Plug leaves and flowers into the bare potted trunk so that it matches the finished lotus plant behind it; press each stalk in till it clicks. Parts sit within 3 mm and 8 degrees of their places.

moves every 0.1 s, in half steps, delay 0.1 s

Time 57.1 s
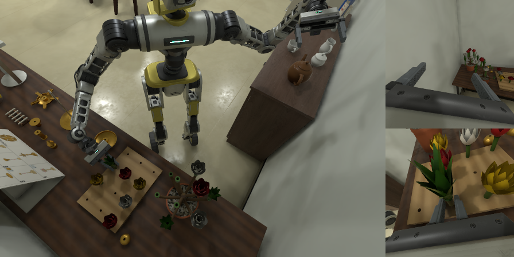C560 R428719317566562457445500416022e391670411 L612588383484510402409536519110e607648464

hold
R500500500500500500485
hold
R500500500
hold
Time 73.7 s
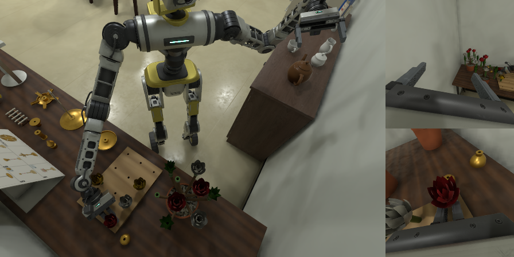C560 R438719259552562441425500434011e416665360 L612588383484510402409536519110e607648464

R501476502500500500497
R501452502500500500497
R516430507500498500500
R533418514502494499500e476504518
R550416520502492499500
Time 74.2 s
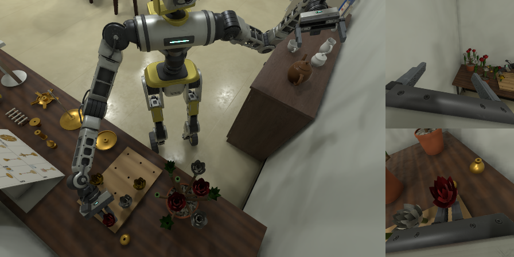C560 R441708260553562442426499433009e410665364 L612588383484510402409536519110e607648464

R559420525500492500500
R565422531500492500500
R568424533500492500500
R569426535500492500500
R569426535499490498500
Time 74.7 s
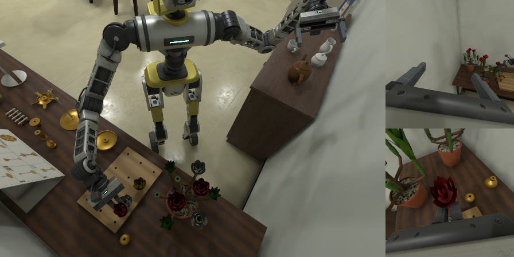C560 R457686268556562446431500428009e407665366 L612588383484510402409536519110e607648464

R571426534499490498500e514496488
R571428534500492500500
R572430536502492499500
R572430536502490499500
R572430536500490500500
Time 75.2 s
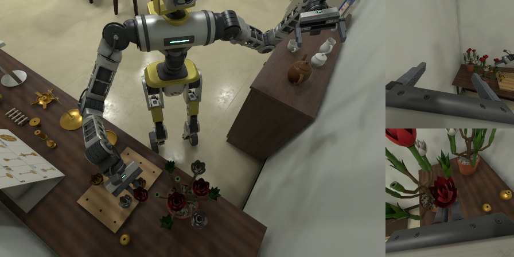C560 R476667277561562450437500423009e411663361 L612588383484510402409536519110e607648464

R572430536500492500500
R568436533499492498500
R565446531499492498500e542488472
R557464525500492500500
R548478521
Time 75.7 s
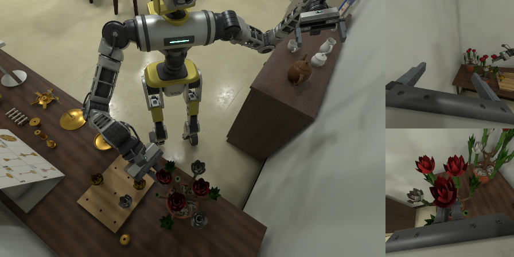C560 R495650286565561455443500418009e421659353 L612588383484510402409536519110e607648464

R534494516500496500500
R523508513
R512508505
hold
hold
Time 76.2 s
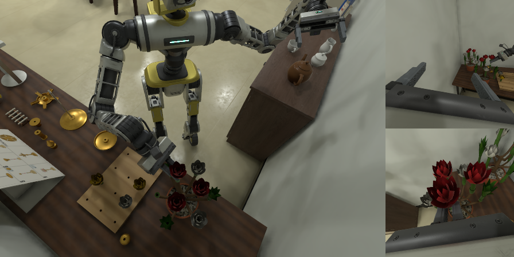C560 R502650289566562457445500416011e424659352 L612588383484510402409536519110e607648464

hold
R500510500
R500518500
R499524498
R497524499
R500522500
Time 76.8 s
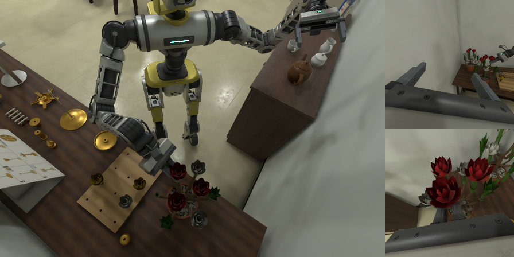C560 R502654289566562457445500416012e423661354 L612588383484510402409536519110e607648464

R500520500
R500522500
R500520500
hold
R501518502
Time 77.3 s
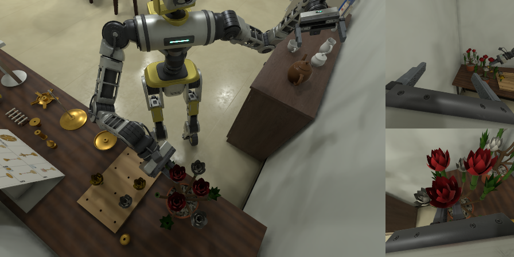C560 R502657289566561456445499417012e422663356 L612588383484510402409536518110e607648464

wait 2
R501510502503500501510
R501502502502500499517
R502496499
R498490501
R483482511
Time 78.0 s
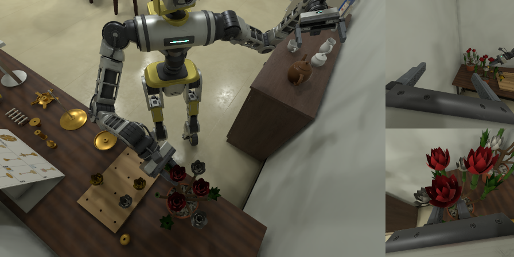C560 R502657289566561456445500417029e422663356 L612588383484510402409536519110e607648464

R468472520
R464470522e476498506
R468476520
R462488519
R452500517500498500500
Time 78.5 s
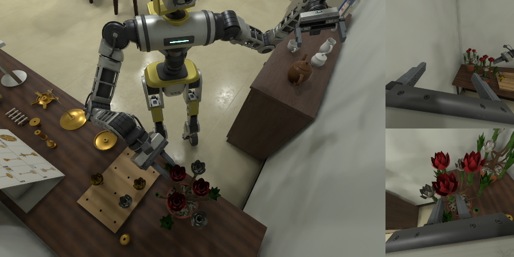C560 R494651294566561456445500417029e415662358 L612588383484510402409536519110e607648464

R436516517500496500500
R424530515500494500500
R421548502500494500500
R426562486500494500538e459512550
R432570476499494498500e476514543
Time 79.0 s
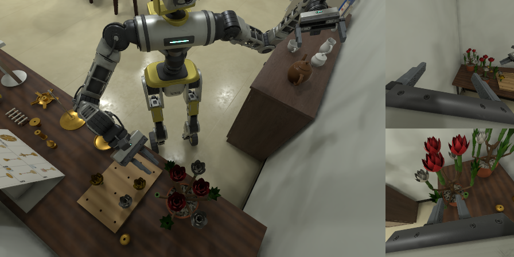C560 R475659297568561459448500414032e401664370 L611588383484510402409536519110e607648464

R437574473499494498500
R437576473499496498500
R435576474499496498500
R437576473499496498500
R439574472497496499500
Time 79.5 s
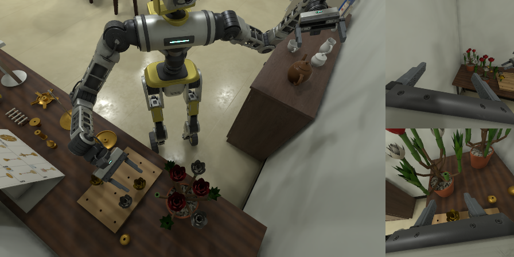C560 R458679289571559462453500412067e397666377 L612588383484510402409536519110e607648464

R443574475497496499500
R445570475500496500500
R453560478500496500500
R465550483
R485538485499498498500
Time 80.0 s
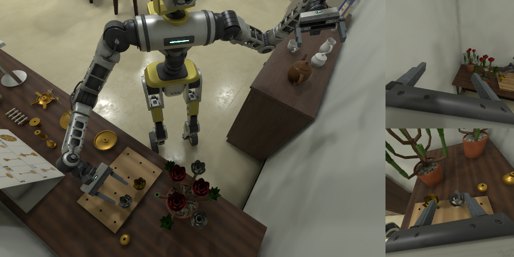C560 R443697283573558464456500410067e400666374 L612588383484510402409536519110e607648464

R500528488
R505514493
hold
hold
R517512493
